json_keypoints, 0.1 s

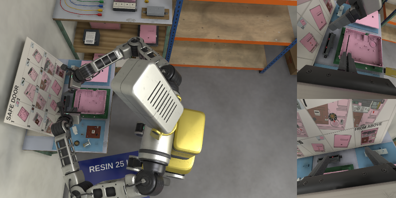R 578 -182 74, 67 13 -73, 19 -98 0, 110. L 497 -53 63, 11 -65 -75, -99 -16 0, 3. Base. Camera 79 231 1204, 4 -35 -94, -98 -20 3
{"right": {"points": [498.1, -197.5, 162.2, 566.1, -117.9, 74.6, 590.9, -245.5, 74.4]}, "left": {"points": [483.4, 24.5, 153.6, 485.4, -55.0, 63.0, 507.8, -51.2, 63.1]}, "base": [0.0, 0.0, 0.000]}

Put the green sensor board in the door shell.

{"right": {"points": [498.1, -197.4, 162.3, 566.0, -117.8, 74.7, 590.9, -245.4, 74.5]}, "left": {"points": [467.3, 2.7, 140.5, 470.6, -76.7, 50.0, 490.3, -73.4, 50.1]}}
